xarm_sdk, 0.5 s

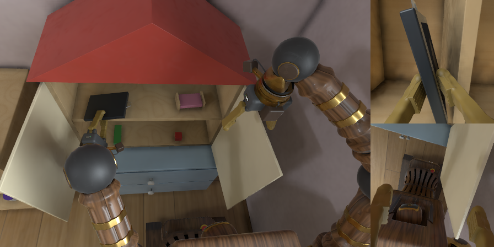R 363 -31 1042, 0 0 -100, 0 -100 0, 100. L 551 370 781, 99 -13 1, -3 -29 -96, 13. Camera 100 211 1500, 50 -16 -85, -9 -99 13
right.set_servo_cartesian([363.5, -31.4, 1042.5, 179.8, 0.1, 0.0])
right.set_gripper_position(850)
left.set_servo_cartesian([550.9, 370.1, 781.4, -89.4, -17.2, -97.9])
left.set_gripper_position(107)

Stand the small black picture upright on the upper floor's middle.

right.set_servo_cartesian([363.5, -31.6, 1042.4, 179.9, 0.0, 0.0])
left.set_servo_cartesian([585.0, 296.2, 812.1, -86.3, -51.1, -110.1])
left.set_gripper_position(0)
